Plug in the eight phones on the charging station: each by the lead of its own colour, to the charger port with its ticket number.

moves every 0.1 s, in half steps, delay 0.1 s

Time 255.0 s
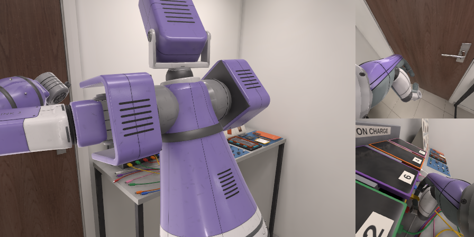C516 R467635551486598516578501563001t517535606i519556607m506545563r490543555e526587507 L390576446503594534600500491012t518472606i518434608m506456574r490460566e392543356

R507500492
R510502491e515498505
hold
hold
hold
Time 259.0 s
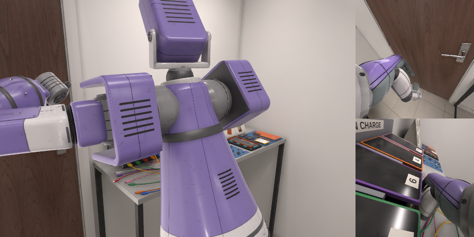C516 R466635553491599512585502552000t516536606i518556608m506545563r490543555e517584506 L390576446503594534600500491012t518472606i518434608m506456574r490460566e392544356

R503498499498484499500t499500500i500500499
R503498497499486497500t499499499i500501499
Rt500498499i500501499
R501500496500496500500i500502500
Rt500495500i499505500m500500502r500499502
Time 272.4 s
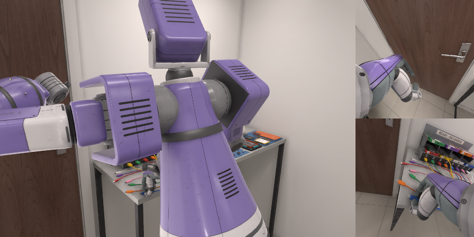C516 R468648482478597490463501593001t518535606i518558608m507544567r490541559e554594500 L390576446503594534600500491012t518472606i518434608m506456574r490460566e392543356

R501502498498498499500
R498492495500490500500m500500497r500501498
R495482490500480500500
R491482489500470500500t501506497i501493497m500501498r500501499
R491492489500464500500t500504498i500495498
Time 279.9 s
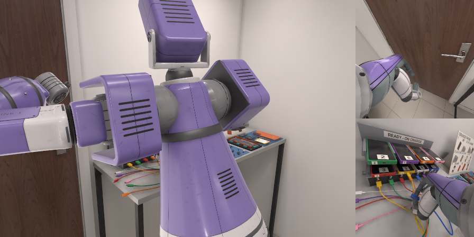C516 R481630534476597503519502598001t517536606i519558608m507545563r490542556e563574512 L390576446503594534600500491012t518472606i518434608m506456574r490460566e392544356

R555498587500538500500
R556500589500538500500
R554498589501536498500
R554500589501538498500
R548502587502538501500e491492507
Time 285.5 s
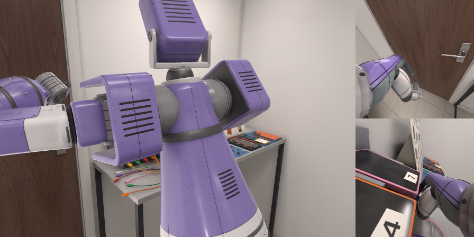C516 R500635582496597525582489557000t516538604i518557607m507545563r490543555e542576515 L390576446503594534600500491012t518472606i518434608m506456574r490460566e392543356

R487500508
hold
hold
hold
hold
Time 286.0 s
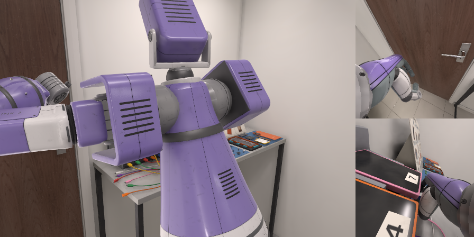C516 R500635582496597525582489556000t514539604i518558608m507545563r490543555e542576515 L390576446503594534600500491012t518472606i518434608m506456574r490460566e392543356

hold
R484500503t507520488i505478484
R482500502
R481498500499500502500t508520488
R479498499
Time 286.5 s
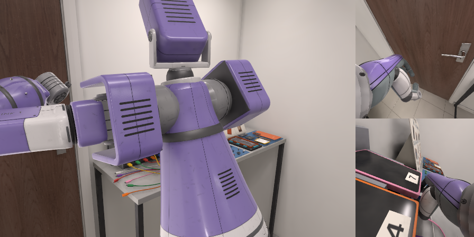C516 R500635582496597525582489556000t514539603i518558608m507545563r490543555e541576515 L390576446503594534600500491012t518472606i518434608m506456574r490460566e392543356

hold
R480500502
hold
hold
R478498501
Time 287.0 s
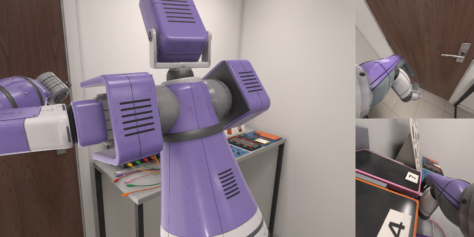C516 R499635582496597525583489555000t515539603i518559608m507545563r490543555e541577515 L390576446503594534600500491012t518472606i518434608m506456574r490460566e392543356

R477498500500498500500
R477498500t506519488
R477498500
R477498500499498502500
hold
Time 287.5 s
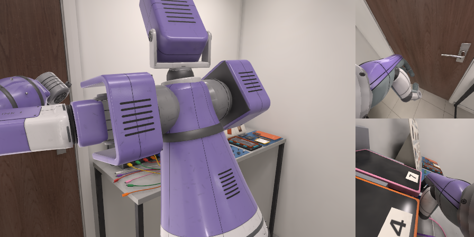C516 R499635582497597525583489555000t515540603i518560608m507545563r490543555e540577514 L390576446503594534600500491012t518472606i518434608m506456574r490460566e392543356

hold
R481498506499498502500
R484498509
R488498511
R489498513500498500500
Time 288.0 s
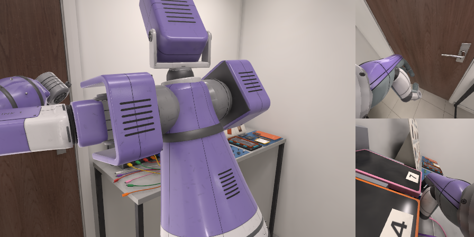C516 R499635582496597525583489554000t514540603i518559608m507545563r490543555e540577514 L390576446503594534600500491012t518472606i518434608m506456574r490460566e392543356

R491498514500500500500e490490505
hold
R490498511
Ri506476483
hold
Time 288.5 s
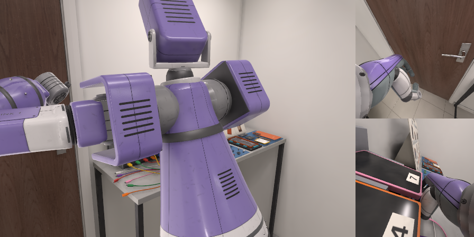C516 R499635583497597525584489554000t512540603i518559608m507545563r490543555e540576515 L390576446503594534600500491012t518472606i518434608m506456574r490460566e392544356

hold
hold
R487498502499494502500t508517491i505479485
R487498495499490502500t508515492i505480487
R489500494499488502500t507514493i504481488
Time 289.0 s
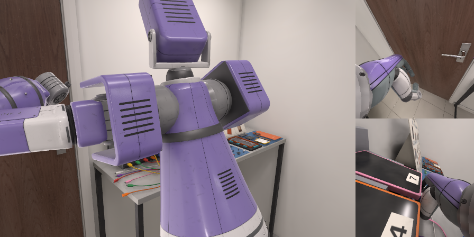C516 R499635583496597525582489556000t513540603i518559609m507545563r490543555e542576515 L390576446503594534600500491012t518472606i518434608m506456574r490460566e392544356

R495500496498488499500t507513493i504481488
R499500497498490499500i504482488
R501500498500492500500t506512494
Rt504512494i503483489
hold
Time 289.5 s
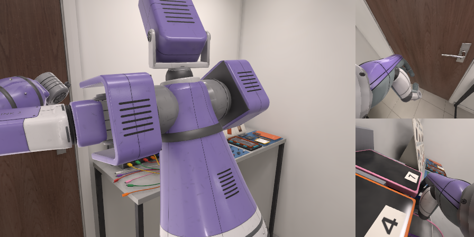C516 R500635582494597525578489562000t515539604i519558609m507545563r490543555e545575515 L390576446503594534600500491012t518472606i518434608m506456574r490460566e392544356

hold
Rt502506497i501491495
Rt501500500i499500500
Rt500499500i499501500
Rt500499500i499501500
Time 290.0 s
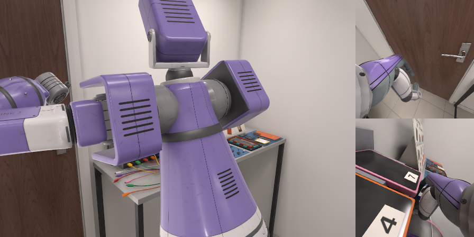C516 R500635582494597525578489562000t515537604i518560610m507545563r490543555e545575515 L390576446503594534600500491012t518472606i518434608m506456574r490460566e392544356

Rt500498501i500501499
Rt500497500i500502499
hold
hold
R503500499499500504500t501500501m500499503r500499503
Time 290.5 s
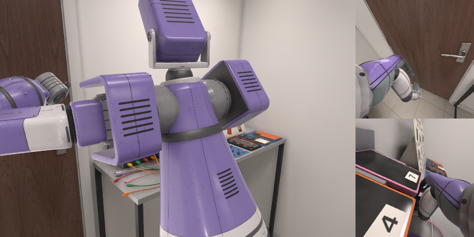C516 R499635582494597525577489562005t515534604i518563609m507545563r490543555e545575515 L390577446503594534600500491012t518472606i518434608m506456574r490460566e392544356

R508500494497498509500t502499501i500500499m500498507r500497506
R514498490497498514500t502498501m500498507r500498507
R518498485497498514500t502498501m500499507r500499506
R517498482498498512500r500500504
R515498486499498510500m500501503r500500503
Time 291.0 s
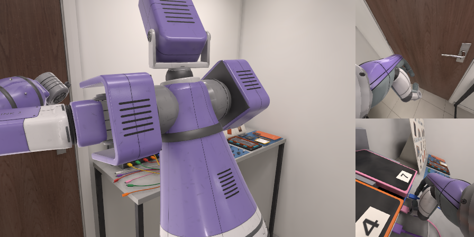C516 R503634578482596523577499564005t517532606i518563608m507543573r490541565e555574514 L390576446503594534600500491012t518472606i518434608m506456574r490460566e392544356

R509500493498498506500
R503498497
hold
Rm499500501
hold
R500500500499498502500t500505500i500495500
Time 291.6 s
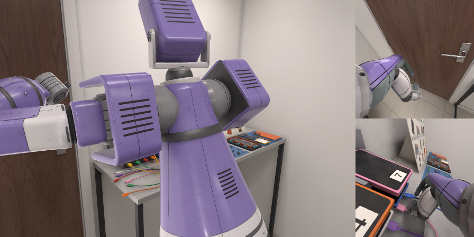C516 R504634578481596522577501564006t517532606i518563608m506544574r490541566e558574513 L390576446503594534600500491012t518472606i518434608m506456574r490460566e392544356

R498500499499494502500
R498502499500494500500i500495500
R498502499500496500500
hold
R499498502500498500500t500499499i500497498m500500499
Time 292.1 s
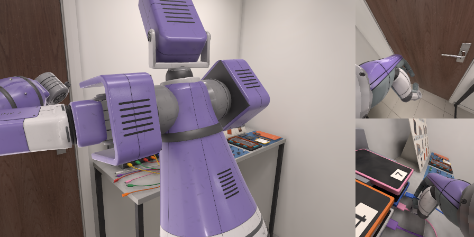C516 R503635577479596521574502567000t517537606i518558608m506544574r490541566e559574513 L390576446503594534600500491012t518472606i518434608m506456574r490460566e392544356

R497500503500494500500t500499500i500499500m501500500
R496500505500492500500t500500499i500497498
R495500507500492500500t501505497i501493497m500500498r500500498
R493500508500492500500t501508496i502492496m500500497r500500497
R489498507500492500500m500500497
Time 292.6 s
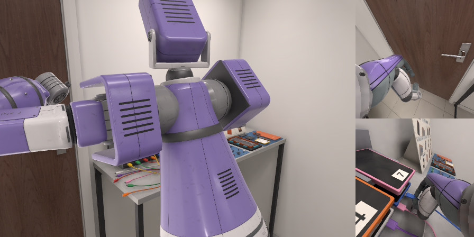C516 R503635578478596519570501571000t517537605i519555607m506544572r490541564e559573513 L390576446503594534600500491012t518472606i518434608m506456574r490460566e392544356

R487498508500492500500m500500497r500500497
Rt501505498m500500497r500500497
R485498507501496503500t501504498i500495498m500500497
Rt501503499i500495499m500500497r500500497
Rt501502499i500496499m500500497
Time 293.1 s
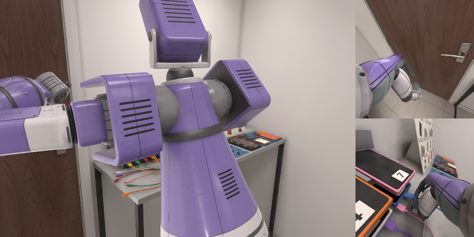C516 R504634579478596519568501573000t517538605i519555607m507544567r490541559e560573513 L390576446503594534600500491012t518472606i518434608m506456574r490460566e392544356

Ri500497499m500500497r500501497
R484500503t501501500m500501498r500501499
Rt501500500i500497500m500501501r500501501
R482500502500502500500i500497500m500500503r500500503
R483500500501512498500t501499500m500499504
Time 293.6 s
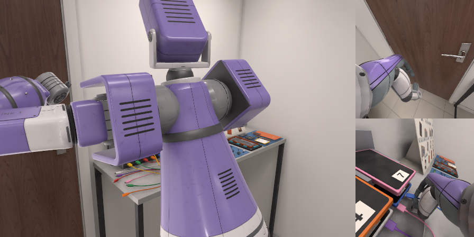C516 R503635579478596520570501572000t517538605i518557609m507544567r490542560e560573513 L390576446503594534600500491012t518472606i518434608m506456574r490460566e392544356

R483500500503520497500i501497499m500499503r500499503
R483500500503522497500m500500503
R483500500503522499500r500499502
R484500503503520499500t500500501i500498499m500500502r500499505
R486500504502516501500m500500502
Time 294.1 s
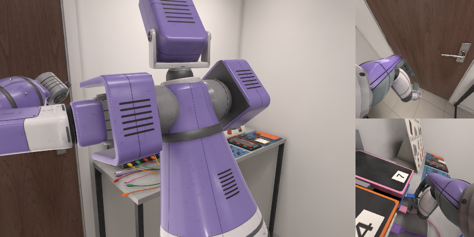C516 R503635579485596525582498557000t518538606i518559609m507544570r490540563e552576514 L390576446503594534600500491012t518472606i518434608m506456574r490460566e392544356

R487498502m500500502r500500503
Ri501496497m499500502e490494505
Ri501495497m499500502
Ri501493497m500500502
R497500501500500500500
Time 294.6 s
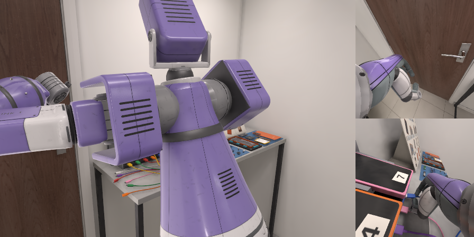C516 R502635579485595526584498554000t518538606i518560609m506543574r490540566e551576514 L390576446503594534600500491012t518472606i518434608m506456574r490460566e392543356

Ri501493497
Ri501493497
hold
hold
R497498497500494500500t500499500i501495498
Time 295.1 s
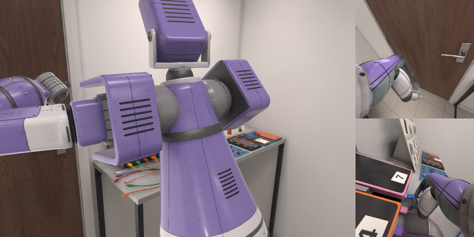C516 R503635579485595526584498554000t518537606i518557608m507543574r490540566e551576514 L390576446503594534600500491012t518472606i518434608m506456574r490460566e392543356

R498498495498490499500t500502498i501496498r500500499
R498500495498488499500t501507496i501494497m500500497r500500497
R499500496500490500500t501510495i501492496
Rt501508496m500500497r500500497
Rt501506497i501494497m500500497r500500497
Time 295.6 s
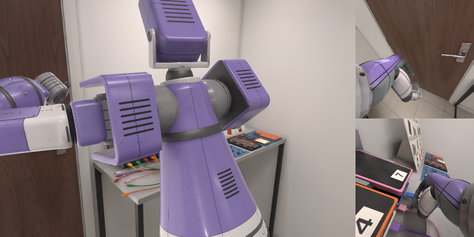C516 R503635577483595525580498560000t518540605i519553606m507543571r490540563e555575514 L390576446503594534600500491012t518472606i518434608m506456574r490460566e392543356

Rt500502500i500498500m500500497r500500497
Rt500501500i500500501m500500497r500500497
Rm500500497r500501498
Ri500499500m500501499
Rr500501500
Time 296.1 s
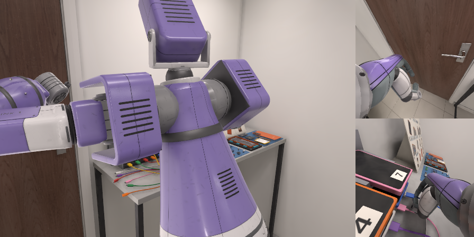C516 R503635577484596525580498560000t518540606i519554607m507544567r490541559e555575514 L390576446503594534600500491012t518472606i518434608m506456574r490460566e392543356

Rt500501500m500500502r500500502
Ri500499500
R497500503t501500500m500500503r500500502
R495500502r500500502
R492500504m499500502
R490500505m499500502r500500502
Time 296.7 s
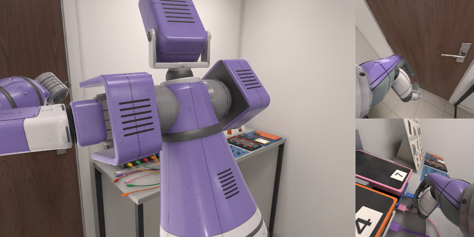C516 R503635577484596525580498560000t518540606i519554608m507544570r490541562e554575514 L390576446503594534600500491012t518472606i518434608m506456574r490460566e392543356

R489500507
R489498509i500499500
R489498509m500500501
Rr500499501
Rt499500500
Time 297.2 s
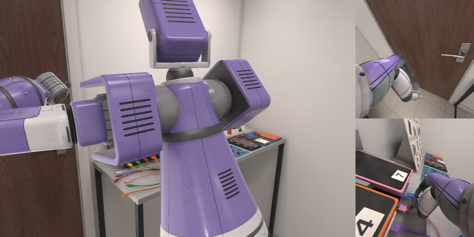C516 R503635578484596525580498560000t518539606i518557609m506544572r490541564e553575514 L390576446503594534600500491012t518472606i518434608m506456574r490460566e392543356

Rt499499501i500499499m500500502r500499502
Rt499498500i500498498
R488500504i501497498r500500501
Rt500499500
Ri501495497
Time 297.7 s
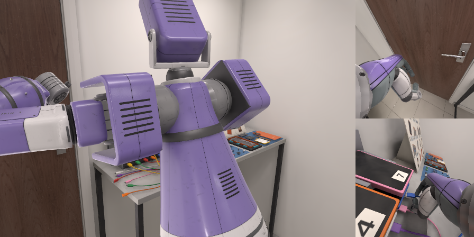C516 R502635578484596525580498560000t517538606i518559609m506544574r490540566e553575514 L390576446503594534600500491012t518472606i518434608m506456574r490460566e392543356

Ri501494497
hold
R487498502i501494497
Ri501493497
hold
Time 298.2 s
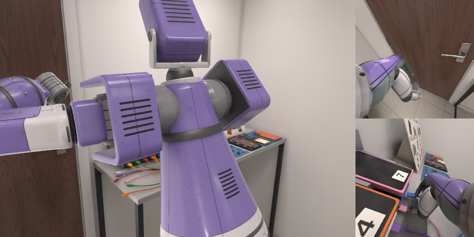C516 R502635578484596525580498559000t517538606i518558608m506544574r490540566e553575514 L390576446503594534600500491012t518472606i518434608m506456574r490460566e392543356

Ri501493498
R497502501500500500500
hold
Ri501495498
hold
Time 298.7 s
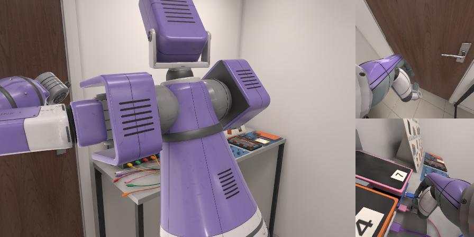C516 R503635578484596525581498559000t517538606i519554607m506544574r490540566e554575514 L390576446503594534600500491012t518472606i518434608m506456574r490460566e392543356

Ri500497499
Ri500498499
Ri500499500
hold
R494498504500502500500t500505500i500495500
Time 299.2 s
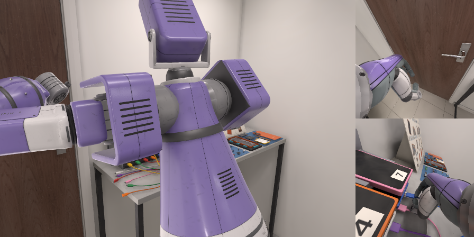C516 R503635578484596525581498559000t517538606i519554607m506544574r490540566e554575514 L390576446503594534600500491012t518472606i518434608m506456574r490460566e392543356

R494498504500506500500i500496500
R494498504500510500500t501500500
R494500506500512500500t501499499i501494498
R494500506499510502500
hold
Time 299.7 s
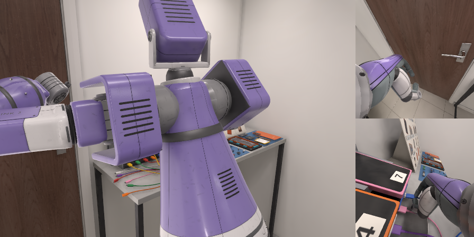C516 R503635578486596526585498552000t517538607i519553609m506544574r490540566e551576514 L390576446503594534600500491012t518472606i518434608m506456574r490460566e392543356

Rt501503498i501497498
Rt501506497i501495497m500500498r500501498
Rt501508496i501493495m500500497r500500497
Rm500500497r500500497
Rm500500497r500500497
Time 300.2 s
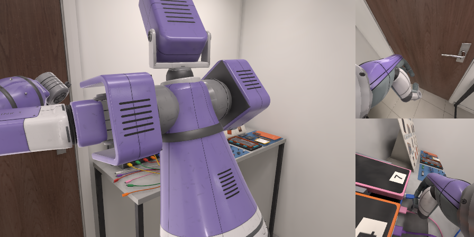C516 R503635578486596526586498551000t516540606i519553608m506544571r490540563e551576514 L390576446503594534600500491012t518472606i518434608m506456574r490460566e392543356

Rm500500497r500500497
Rt502506497i502492496m500500497r500500497
R488498504t502507497m500500497r500500497
R486498504m500500497r500501497
R482498504m500500497
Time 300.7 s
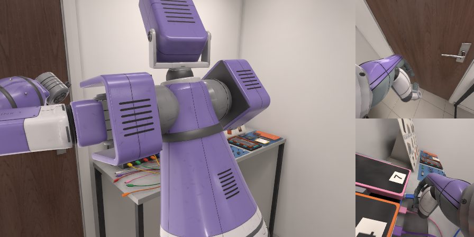C516 R504635578487596526586498551000t517543605i522553608m506544567r490541558e551576514 L390576446503594534600500491012t518472606i518434608m506456574r490460566e392543356

R479498505m500500497r500501498
R481498506500502500500r500501499
R480500508m500501498r500501499
R480500508r500501499
hold
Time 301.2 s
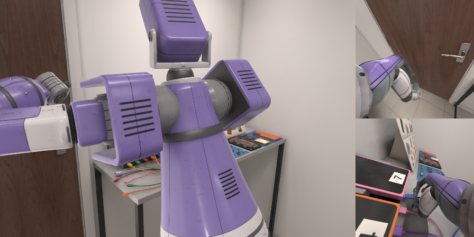C516 R503635578488596526587498549000t517543605i522552607m506544563r490542556e549576514 L390576446503594534600500491012t518472606i518434608m506456574r490460566e392543356

hold
hold
hold
R479500505
R477500507
R475500506
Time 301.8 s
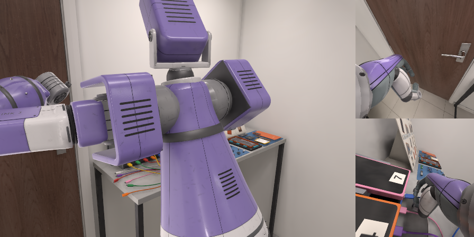C516 R503635578488596526587498549000t517543605i522552607m506545563r490543556e549576514 L390576446503594534600500491012t518472606i518434608m506456574r490460566e392543356

hold
hold
hold
R476500509
hold
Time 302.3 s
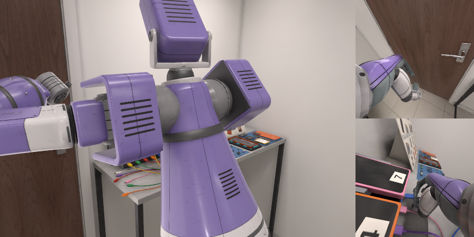C516 R502635578487596526587498549000t517543605i522552607m506545563r490543556e549577514 L390576446503594534600500491012t518472606i518434608m506456574r490460566e392543356

R482500511
hold
R479500512
hold
R478498514i499493497
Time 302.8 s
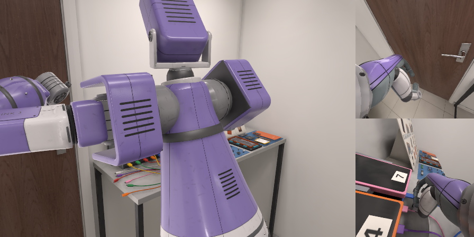C516 R502635578488596526587498549000t517543605i522551607m506545563r490543556e548577514 L390576446503594535600500491012t518472606i518434608m506456574r490460566e392543356

hold
Rt502505497
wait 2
R485498512499492502500t502504498i499495497m500500501r500500501
R493498508499488502500t501497500i498500499m500499505r500499504
R498498506499486502500t501490501i498509501m500499509r500499505
R501500503497486501500t501488503i497513501m500501508r500497507
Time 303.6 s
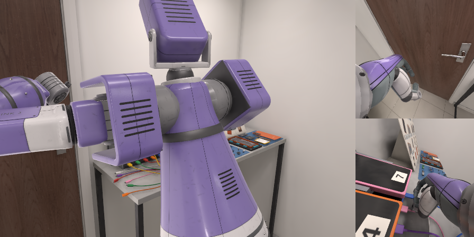C516 R502635578485595526585499553000t517541604i520551607m506544566r490542558e551576514 L390576446503594534600500491012t518472606i518434608m506456574r490460566e392543355

R506498502495488502500t501488504i497514502m500500506r500498507
R506498500495490502500t500495501i497511502r500499505
R506500500497494501500t500499499i498508501
Ri500501500m500500501
Ri500497499
